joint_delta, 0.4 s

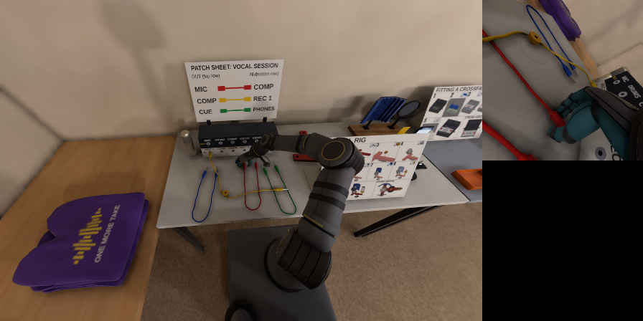R joints 40 60 51 96 -8 34 -92, 512 92 13, 14 -1 -99, 7 100 0, 28, tips 12 18 104, 18 59 105, 4 60 105. Torso joints 575. Base. Head -5 52. Camera 14 152 700, 61 -5 -79, -9 -100 0

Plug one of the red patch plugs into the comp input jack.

R499501499500499499500489t501504500i500498501m500498500 B500500500
